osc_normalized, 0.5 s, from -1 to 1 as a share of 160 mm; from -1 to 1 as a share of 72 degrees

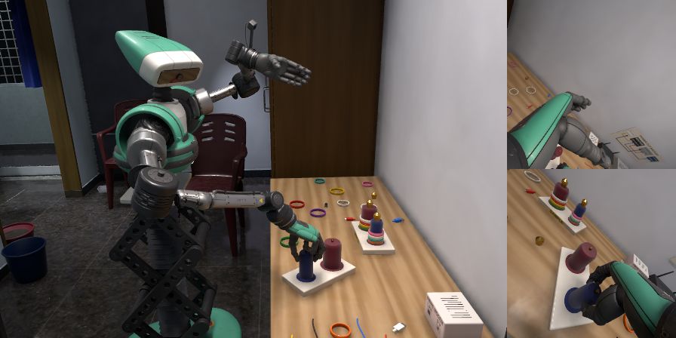R 481 -296 91, 0 -1 -100, 99 16 0, 34, tips 15 23 124, 24 72 125, 7 72 125, -10 43 56, -22 42 51. L 458 -63 611, 50 -84 -20, -80 -54 26, 96, tips 15 12 123, 21 -106 124, 4 -106 125, -13 -107 122, -28 -104 102. Base. Camera 397 -1356 742, -5 94 -33, 100 4 -4

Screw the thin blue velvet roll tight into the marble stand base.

[0.001, -0.003, 0.001, 0.006, -0.003, -0.747, 0.59, 0.003, -0.025, 0.006, -0.002, 0.007, 0.001, 0.000, 0.014, -0.002, 0.000, 0.000, 0.000, 0.000, 0.000, 0.000, 0.000, 0.000, 0.000, 0.000, 0.000, 0.000, -1.00, 0.000, 0.000, 0.000, 0.000, 0.000, 0.000, 0.000, 0.000, 0.000, 0.000, 0.000, 0.000, 0.000, 0.000, 0.000, 0.000, 0.000, 0.000]
